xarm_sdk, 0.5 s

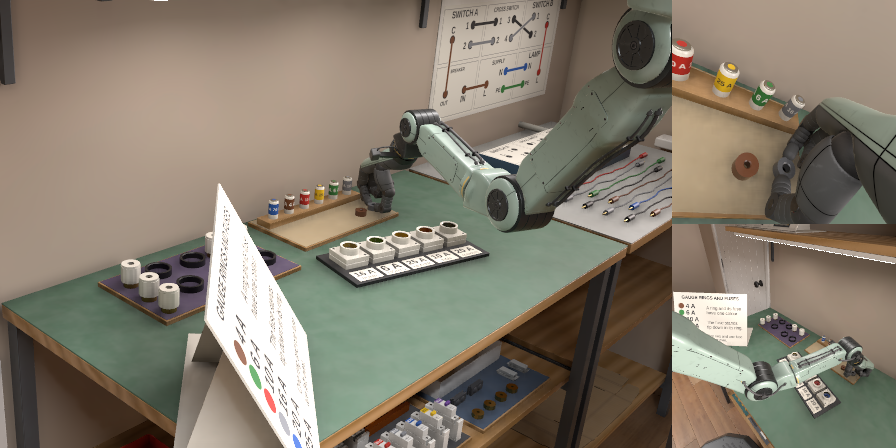R 686 -361 10, 0 0 -100, 84 -54 0, 11, tips 22 34 129, 24 76 131, 8 53 90, -13 49 79. Base. Camera -130 1282 723, 45 -81 -38, -86 -51 8
arm.set_servo_cartesian([686.4, -361.0, 10.2, -179.9, 0.1, 57.2])
arm.set_gripper_position(79)
arm.move_thumb(21.9, 34.2, 129.0)
arm.move_index(23.7, 75.6, 131.2)
arm.move_middle(8.1, 52.5, 89.9)
arm.move_ring(-13.3, 48.8, 79.3)
base.move(0.0, 0.0, 0.0)

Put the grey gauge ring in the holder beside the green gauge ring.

arm.set_servo_cartesian([686.5, -361.0, 10.0, -179.9, 0.1, 57.2])
arm.set_gripper_position(0)
arm.move_thumb(22.8, 40.6, 126.4)
arm.move_index(25.1, 68.7, 128.2)
arm.move_middle(8.2, 52.2, 82.6)
arm.move_ring(-13.3, 48.8, 73.6)
